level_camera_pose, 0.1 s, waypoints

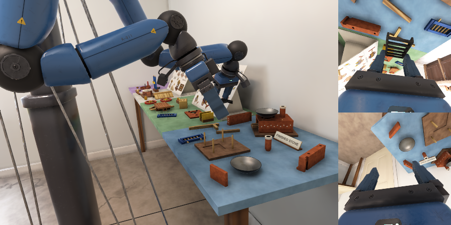R 111 150 544, 46 89 -4, 8 0 100, 94. L 203 221 957, -21 87 45, -91 0 -42, 50. Base. Camera 376, -2 27 96, 100 9 0
R528538386546589496508500600094 L551555489479587545409500458050 B500500500

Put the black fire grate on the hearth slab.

R527537386546589496508500600094 L551555489480587545409500458045 B524495506
